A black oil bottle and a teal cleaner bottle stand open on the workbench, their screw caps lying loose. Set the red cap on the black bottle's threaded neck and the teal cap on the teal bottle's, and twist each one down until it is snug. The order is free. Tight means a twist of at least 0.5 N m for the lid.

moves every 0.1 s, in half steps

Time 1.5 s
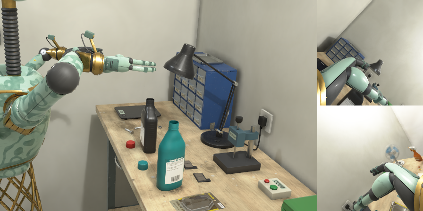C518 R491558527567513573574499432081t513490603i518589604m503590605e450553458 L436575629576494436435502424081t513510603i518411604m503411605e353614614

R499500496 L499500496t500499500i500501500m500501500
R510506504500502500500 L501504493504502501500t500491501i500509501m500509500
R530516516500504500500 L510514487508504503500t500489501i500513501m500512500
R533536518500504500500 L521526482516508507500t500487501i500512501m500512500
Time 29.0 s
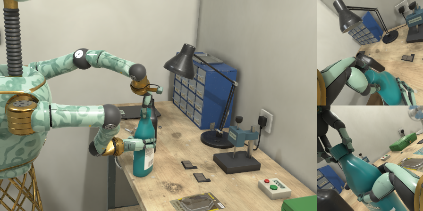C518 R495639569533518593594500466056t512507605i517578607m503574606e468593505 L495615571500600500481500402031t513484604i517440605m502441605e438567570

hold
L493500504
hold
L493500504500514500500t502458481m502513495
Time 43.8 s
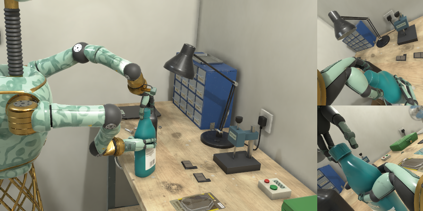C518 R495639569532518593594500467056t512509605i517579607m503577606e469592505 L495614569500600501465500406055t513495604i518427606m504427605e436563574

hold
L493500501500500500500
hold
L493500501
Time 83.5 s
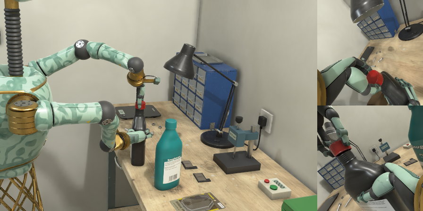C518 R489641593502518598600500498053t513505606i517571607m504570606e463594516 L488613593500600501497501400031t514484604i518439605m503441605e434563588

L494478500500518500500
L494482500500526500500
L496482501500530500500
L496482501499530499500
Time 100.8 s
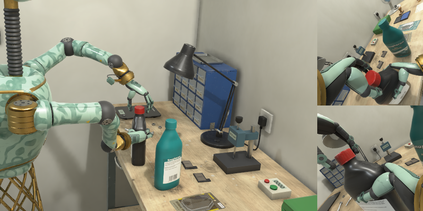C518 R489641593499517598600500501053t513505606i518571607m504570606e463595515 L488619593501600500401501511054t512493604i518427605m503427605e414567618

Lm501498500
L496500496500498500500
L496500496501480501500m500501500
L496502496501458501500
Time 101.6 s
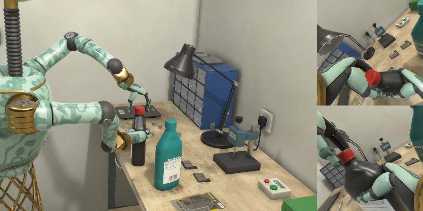C518 R489641593499517598600501500053t513505606i518571607m504570606e464594515 L488619593499600500419500442055t512494604i518427605m504426605e420560608

L499498499499408499500
L497498497500410497500
L497500497501410499500
L497500497500410500500
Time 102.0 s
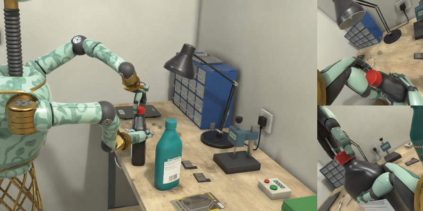C518 R489641593499517598600501500053t513505606i518571607m504570606e463595515 L488619593500600500467500406055t512494604i518427605m504426605e430560594

L494500497500422500500
L494500497500440500500
L496498499500464500500
hold
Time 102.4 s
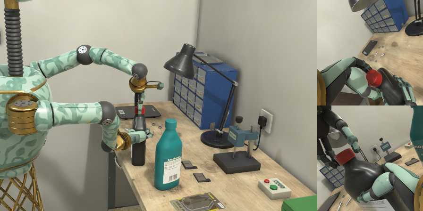C518 R489642593499517598600501501053t513505606i518571607m504570606e463594515 L488619593500600500514500401055t512494604i518427605m504426605e437567585

L494500497
L494500497501500499500
hold
hold
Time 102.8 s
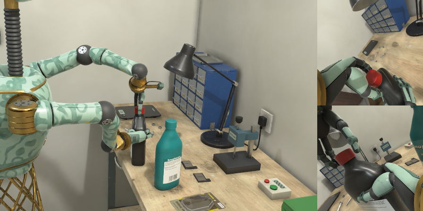C518 R489641593499517598600500501053t513505606i518571607m504570606e463594515 L488619593500600500514500401055t512494604i518427605m504426605e437567584

hold
hold
L496500496
hold
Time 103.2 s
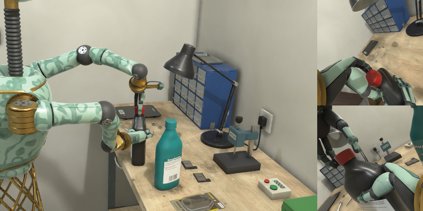C518 R489642593499517598600501501053t513505606i518571607m504570606e463594515 L488619593500600500514500401055t512494604i518427605m504426605e437567584

hold
L500500497t501497500i500502500m500502500
Lt501494500i500505500m500505500
L497500497m500505500
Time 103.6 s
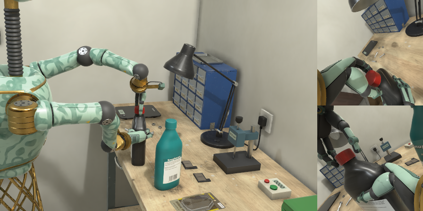C518 R489642593499517598600501501053t513505606i518571607m504570606e463594515 L489619593500600500514500401051t513492604i518429605m504428605e437568584

Lt500495500i500505500m500505500
Lt500496500i500505500m500505500
Ri501495501 Lt500496500i500505500m500505500
Lt500496500i500505500m500505500
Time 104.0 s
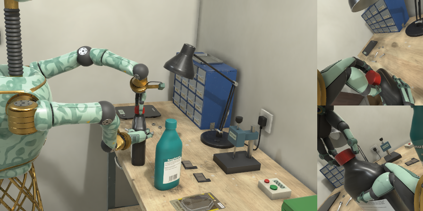C518 R489642593499517598600501501053t513505606i518572607m504570606e463594515 L489619593500600500514500401038t513486604i518435605m504435605e437568584

Lt500496500i500502500m500505500
Ri500491500 Lt500496500i500499500m500501500
Lt500493499i500506499m500502499
Lt502477494i499517496m500508497
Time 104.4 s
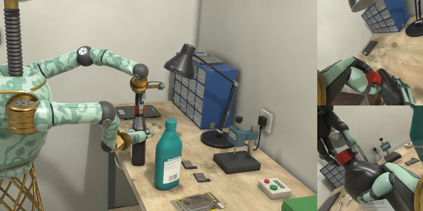C518 R489642593499517598600501500053t513505606i519571607m504570606e463595515 L489619593500600500514500401034t513483604i518437605m504436605e437568584

Ri499495500 Lt503464485i499527491m500514495
Lt504463485i499527491m500514496
Lt502471490i500521494m501511497
Lt502473491i500520494m501510497
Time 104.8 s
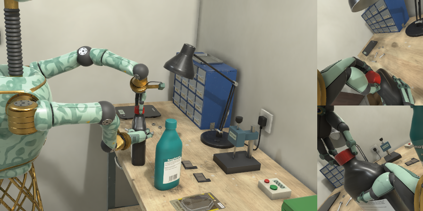C518 R489641593499517598600500501053t513505606i518571607m504570606e463595515 L489619593500600500514500401031t514482604i518438605m503438605e437568584

hold
L494498497500504500500
L494500497500524500500
L494500497500542500500
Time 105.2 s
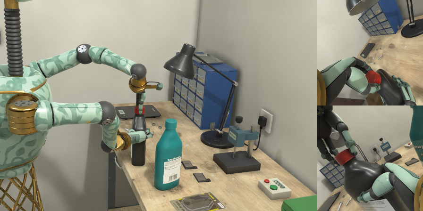C518 R489642593499517598600500500053t513505606i518571607m504570606e463595515 L489619593500600500506500400032t514482604i518438605m504438605e436566585

L493498496500540500500
R497498494500498500500 L494500497500530500500
L496500496500526500500
L496498496500524500500
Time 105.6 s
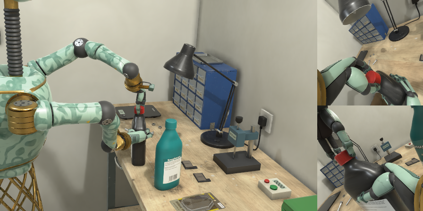C518 R489641593499518598600500501053t512505606i518571607m504570606e463594515 L489619593500600500478500403032t514482604i518438605m504438605e432562591

L496498496500524500500
L497500497500524500500t500472490
R497500497500498500500 L496500499500524500500t500470489i499521494m500510497
L496498499500524500500t500466486i499524492m500512496
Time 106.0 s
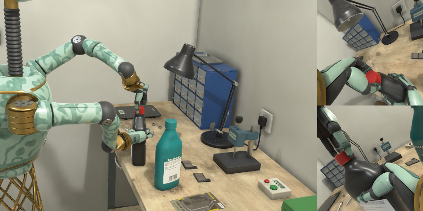C518 R489641593498517598600500502053t512505606i518571607m504570606e463594515 L489619592500600500460500408031t516482604i517438605m503438605e430560595

L496500499500524500500t500463484i500526491m501513496
L497500497500524500500t500461482i500528490
L496500499500518500500
L496500499500512500500t499462482
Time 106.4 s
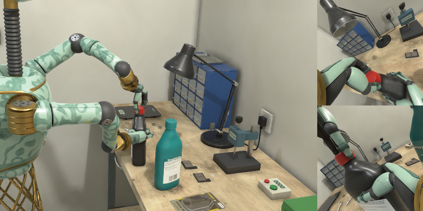C518 R489641592499518598600500501053t512506606i518571607m504570606e463595515 L489619592500600500447500415030t517482604i513438605m503439605e427559598

L496500499500508500500
L496500499500508500500
L497500500500510500500t497462482i504529489
L497500500500510500500
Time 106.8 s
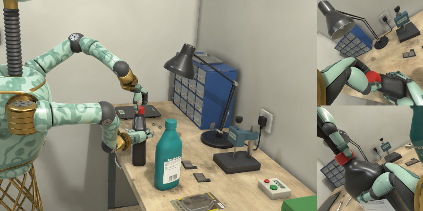C518 R489641592499518598600500501053t512506606i518571607m504570606e463595515 L489619592500600500442500418030t518481604i512438605m502439605e427559599

R496500499500496500500 L494500500500508500500t495462482
L494500500500508500500
Rt501517500 L497500500500510500500t494462482m502513496
R497500500 L497500500500510500500
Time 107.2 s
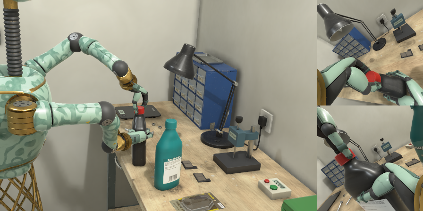C518 R489641592498518598600500502053t512506606i518571607m504571606e464594515 L489619592500600500438500421030t518481604i513438605m502439605e426559600

L496500501500510500500t493462482
L496500501500510500500
R497500500500500500500 L496500501500498500500t492462482
hold
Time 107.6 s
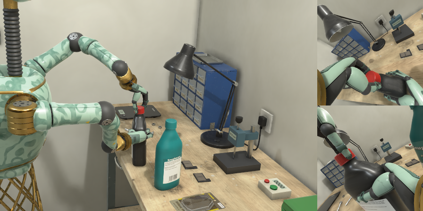C518 R489641592499518598600499501053t513506606i518571607m504571606e464594515 L489619592500600500437500422030t517481604i513438605m502439605e425559601

Lt491462482i504530489
R497500500
hold
L496502501500504500500t493463482i498525491m501515495
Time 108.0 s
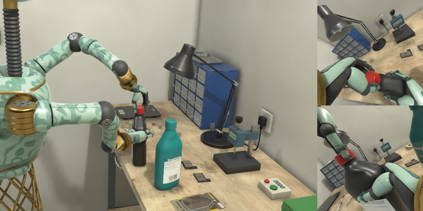C518 R489641592499518598600499501053t513506607i518571607m504571606e463594515 L489619592500600500437500422030t513481604i521440605m503438605e426559600

L494502500500512500500i496522492
L494502500500520500500
L494502503500524500500
L494502503500522500500i497523492m503516494
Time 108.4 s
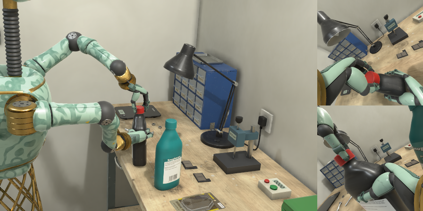C518 R489641592499518598600499501053t512506607i518571607m504571606e463594515 L488619592501600500428501431030t512481604i520440605m501437605e424559603

L494502503i497524491
hold
hold
L496502501499510501500
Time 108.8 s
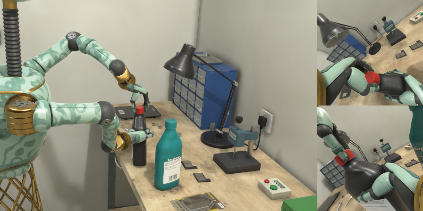C518 R489641592499518598600499501053t512506607i518571607m504571606e463594515 L488619592501600500426501432030t512481604i520440605m502437605e423559603

L496502501499514501500
L496502501500516500500
L496502501500516500500
L496502501499512501500
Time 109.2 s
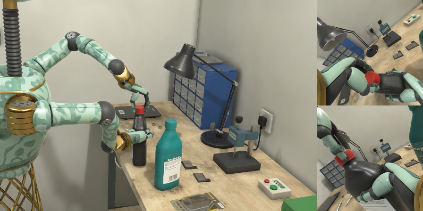C518 R489641592500518598600499501053t513506607i518572607m504571606e463594515 L489619591501600500420501440030t512481604i519439605m502437605e422559605

hold
Lt497464483i498525490m502517494
hold
Lt499471489i497520494m502513496
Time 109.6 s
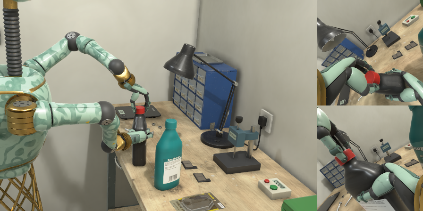C518 R489641592500518598600499501053t513506607i518572607m504571606e463594515 L489619592500600500420500440030t511481604i521440605m502437605e422559605

Lt498490498i498506499m501504499
Lt499501500i499499500m500499500
Lt498502500i500498500m500498500
Lt498502499i500497500m500497500
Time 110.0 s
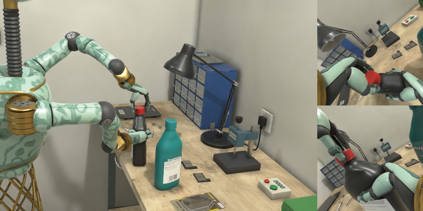C518 R489641592499518598600499502053t513506607i518572607m504571606e464594515 L489619592500600500419500441035t512484604i520436605m502435605e422559606

Lt499503499i500497500m500496500
Lt500513500i499488500m501488500
Lt501511501i498489500m501490500
Li498494500m501496500
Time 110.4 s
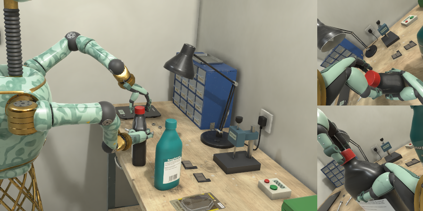C518 R489641592498518598600500502053t513506607i518572607m504571606e464594515 L488619592500600499419500442056t512494604i519425606m503425605e422559606

Li499500500
Lt501500500
hold
hold
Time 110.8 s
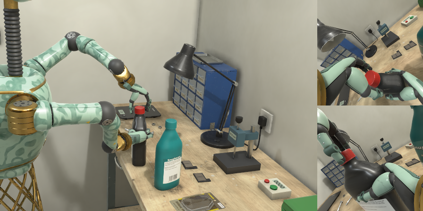C518 R489641592498518598600500502053t513506607i518572607m504571606e464594515 L488619592500600499419500442056t513495604i518426606m503426606e422559606

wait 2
L497500500
hold
L497500500
hold
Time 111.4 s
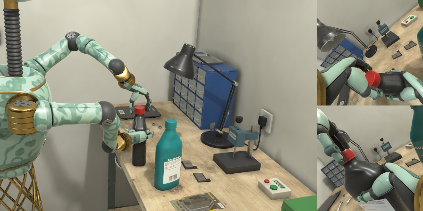C518 R489641592498518598600500502053t513506607i518572607m504571606e464594515 L489619592500600499419500442056t513495604i518426606m503426606e422559606

hold
L496500501t500496500i500503500m500504500
Lt500495500i500504500m500505500
Lt500495500m500505500
Lt500495500i500504500m500505500
